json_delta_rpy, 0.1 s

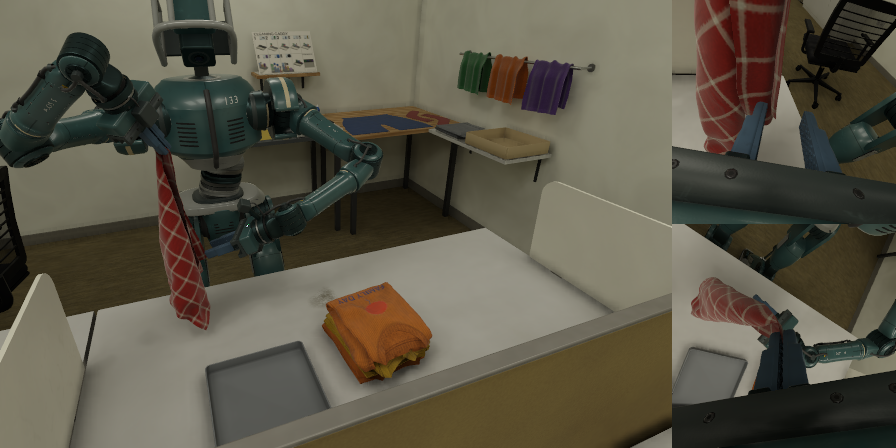R 417 -115 475, -42 39 -82, -58 58 57, 2. L 373 -50 202, -33 -87 -37, -94 35 2, 35. Base. Camera 1276 -63 706, -83 31 -46, 35 94 0

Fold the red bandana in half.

{"right": {"grip": 0.04}, "left": {"position": {"x": -1.6, "y": -3.8, "z": -1.8}}}
